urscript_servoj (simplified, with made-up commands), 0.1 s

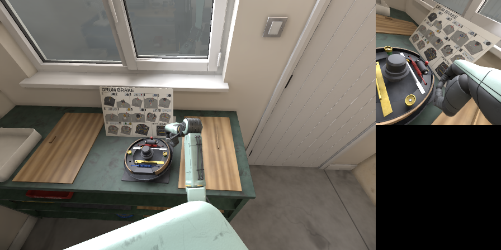R joints -74 22 97 22 -87 -17, 146 595 82, -17 -3 -98, -15 99 0, 0, tips 22 47 129, 25 63 130, 8 52 82, -14 49 73. Torso joints 625. Base. Head 70 48. Camera 57 75 804, 23 63 -74, 94 -34 0
servoj([-1.2830, 0.3776, 1.6892, 0.3922, -1.5195, -0.2906])
rq_move(255)
set_thumb([0.022, 0.047, 0.129])
set_index([0.025, 0.063, 0.130])
set_middle([0.008, 0.052, 0.082])
set_ring([-0.014, 0.049, 0.073])
set_torso([0.625])
set_base([0.000, 0.000, 0.0000])
set_head([1.2223, 0.8371])

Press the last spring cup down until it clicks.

servoj([-1.2986, 0.3982, 1.7100, 0.3863, -1.5609, -0.3015])
set_thumb([0.022, 0.048, 0.128])
set_index([0.025, 0.062, 0.130])
set_base([0.000, 0.000, -0.0004])
